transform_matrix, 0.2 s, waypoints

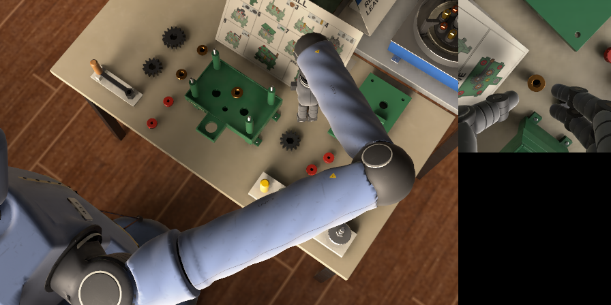R 785 -252 852, -1 0 -100, -79 -62 1, 43, tips 0 -33 176, 15 32 178, -15 33 178. Base. Camera 196 -504 2509, 19 20 -96, 59 -81 -5
matrix: 0.616 -0.788 -0.013 0.785 -0.788 -0.616 0.003 -0.252 -0.010 0.008 -1.000 0.852; gripper: 0.043; thumb: 0.000 -0.033 0.176; index: 0.015 0.032 0.178; middle: -0.015 0.033 0.178
base: 0.000 0.000 0.000

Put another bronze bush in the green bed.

matrix: 0.600 -0.800 -0.006 0.789 -0.800 -0.600 0.005 -0.257 -0.008 0.001 -1.000 0.825; gripper: 0.044; thumb: 0.000 -0.034 0.176
base: 0.000 0.001 0.000
